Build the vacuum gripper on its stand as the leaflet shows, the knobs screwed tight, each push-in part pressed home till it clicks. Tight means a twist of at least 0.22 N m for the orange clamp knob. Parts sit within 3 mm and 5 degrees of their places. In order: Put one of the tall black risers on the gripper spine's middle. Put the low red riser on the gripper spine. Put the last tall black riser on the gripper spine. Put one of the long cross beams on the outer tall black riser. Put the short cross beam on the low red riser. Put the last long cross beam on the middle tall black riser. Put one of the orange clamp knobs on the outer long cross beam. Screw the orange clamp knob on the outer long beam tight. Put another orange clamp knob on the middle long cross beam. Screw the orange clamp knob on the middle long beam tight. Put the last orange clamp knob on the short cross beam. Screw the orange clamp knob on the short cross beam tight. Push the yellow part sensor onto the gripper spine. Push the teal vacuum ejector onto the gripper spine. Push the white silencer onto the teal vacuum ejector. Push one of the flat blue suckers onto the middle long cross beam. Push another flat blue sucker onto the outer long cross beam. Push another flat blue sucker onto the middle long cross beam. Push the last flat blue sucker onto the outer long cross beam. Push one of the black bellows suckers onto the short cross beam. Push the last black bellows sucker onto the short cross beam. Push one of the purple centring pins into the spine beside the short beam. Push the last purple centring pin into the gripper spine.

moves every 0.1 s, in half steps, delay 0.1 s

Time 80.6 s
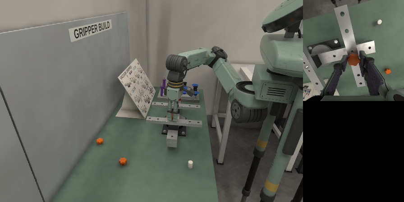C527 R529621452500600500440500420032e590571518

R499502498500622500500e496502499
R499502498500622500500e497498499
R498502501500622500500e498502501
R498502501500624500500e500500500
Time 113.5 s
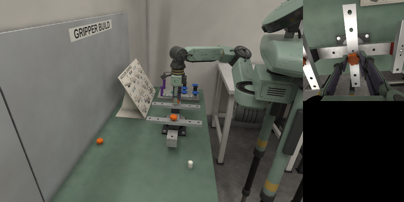C527 R536621491500600500546500589032e622571518

R501502497500620500500e499498498
R499502498500620500500e499494496
R499502498499620498500e498498501
R499502498499622498500e497504503
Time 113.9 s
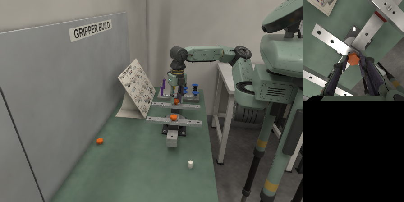C527 R536621491500600500594500534032e622571518

R499502498500624500500e499496498
R499502498500614500500e498502501
R499502498499574498500e495506504
R499502498499530498500
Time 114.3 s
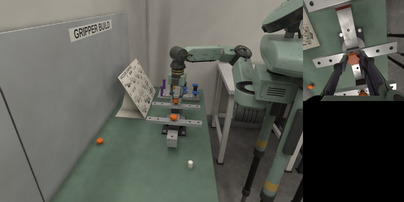C527 R536621491500600500584500446032e621571518

hold
hold
R500502500500488500510
R499502498500470500508
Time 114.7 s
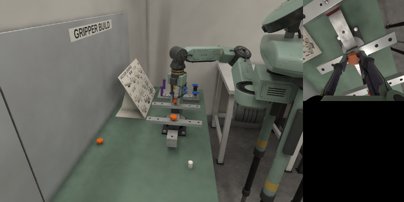C527 R536621491500600500581500441032e621572518

R499502498499434498500e488540519
R500500500499400498500
R501500502500384500500e488536515
R502500499500380500500e498512505
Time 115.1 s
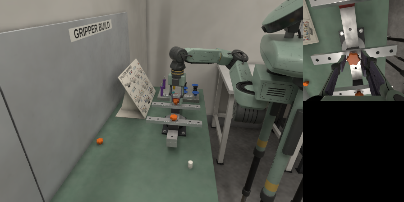C527 R536621491500600500599500490040e619580521

R502498499500378500500e500500500
R500500500500380500500e499498498
R498500501500380500500e500500500
R501500502500382500500e504496499
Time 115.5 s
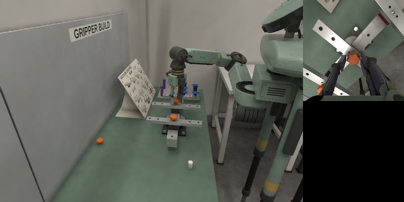C527 R536621491500600500579500561040e619580521

R501500502500380500500e502498499
R500500500500378500500e499506503
R500500500500378500500e498502501
R500500500500382500500e502498499
